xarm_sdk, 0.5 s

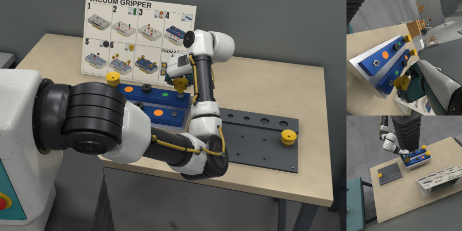R 513 -308 171, 43 -1 -90, 3 100 0, 22, tips 15 21 124, 14 70 125, 7 45 63, -10 42 56, -22 42 51. Base. Camera -463 -347 938, 73 5 -68, 6 -100 -1
arm.set_servo_cartesian([512.6, -308.1, 171.4, 180.0, 25.4, 178.1])
arm.set_gripper_position(194)
arm.move_thumb(14.9, 20.9, 124.2)
arm.move_index(14.4, 70.2, 124.9)
arm.move_middle(6.7, 45.3, 62.5)
arm.move_ring(-10.4, 41.9, 56.2)
arm.move_little(-22.0, 41.8, 50.9)
base.move(0.0, 0.0, 0.0)

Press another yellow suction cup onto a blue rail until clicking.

arm.set_servo_cartesian([513.1, -308.9, 157.5, 180.4, 25.1, 178.3])
arm.set_gripper_position(60)
arm.move_thumb(16.2, 41.8, 119.0)
arm.move_index(17.5, 49.6, 119.1)
arm.move_middle(6.7, 44.5, 63.0)
arm.move_ring(-10.7, 42.1, 56.1)
arm.move_little(-21.3, 41.0, 51.3)
base.move(-0.1, 0.1, 0.0)
